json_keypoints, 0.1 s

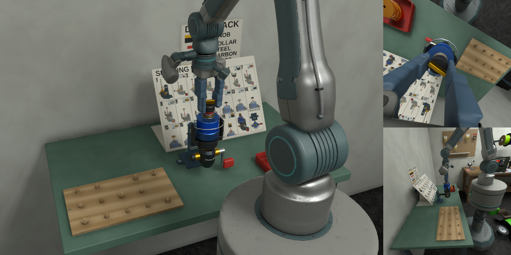R 411 185 270, 0 -1 -100, -49 87 0, 37. Base. Camera -631 266 836, 85 -4 -52, -3 -100 2
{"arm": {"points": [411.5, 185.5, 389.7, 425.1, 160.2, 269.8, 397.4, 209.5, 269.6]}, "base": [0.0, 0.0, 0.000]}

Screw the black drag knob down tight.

{"arm": {"points": [419.0, 186.1, 389.4, 419.2, 162.2, 269.4, 420.2, 209.6, 269.4]}, "base": [-0.2, -0.1, 0.000]}
